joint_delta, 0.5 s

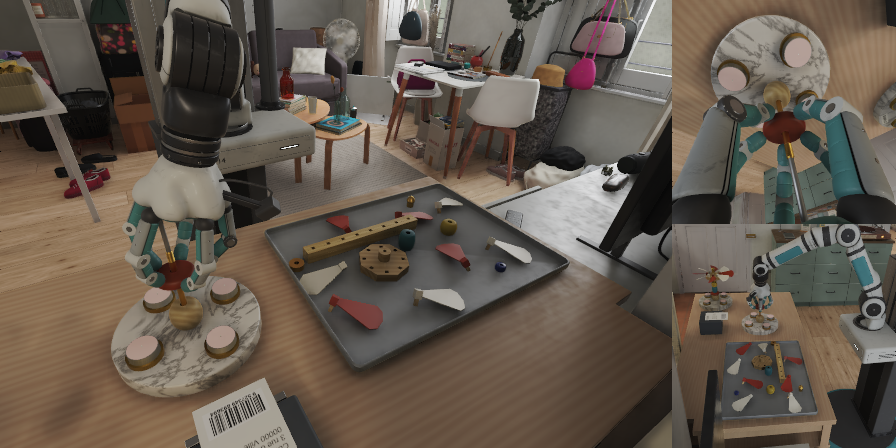R joints 17 21 100 -20 57 88, 562 -230 126, -2 -29 -96, -7 -95 29, 41, tips 0 -30 146, 29 -9 146, 16 23 145, -16 23 145, -29 -9 145. Torso joints 580. Base. Camera 959 -259 431, -68 47 -56, 55 83 3

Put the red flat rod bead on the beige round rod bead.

R451519535348481652497t500503499i496501498m500499500r499499500l504500499 B500500500
